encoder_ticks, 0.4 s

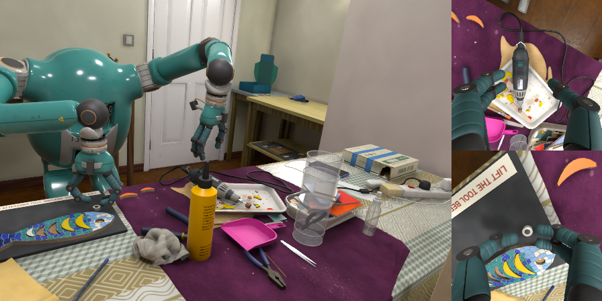R joints 102 45 -58 86 79 -98 -2, 571 -91 23, 1 1 -100, 46 89 1, 24, tips 0 -21 130, 12 20 131, -12 20 131. L joints 143 56 -116 69 -55 91 142, 590 228 145, -18 8 -98, -33 93 13, 69, tips 0 44 145, 12 -43 147, -12 -42 147. Torso joints 336. Base. Camera 1338 -272 450, -76 57 -32, 57 82 11
3204,2562,1391,3030,2944,933,2026,24,0,-21,130,12,20,131,-12,20,131,3677,2690,732,2830,1424,3082,3666,69,0,44,145,12,-43,147,-12,-42,147,336,0,0,2048

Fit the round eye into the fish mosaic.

3189,2558,1386,3031,2931,947,2026,24,0,-21,130,12,20,131,-12,20,131,3677,2690,732,2830,1424,3082,3666,69,0,43,145,12,-43,147,-12,-43,147,336,0,0,2048
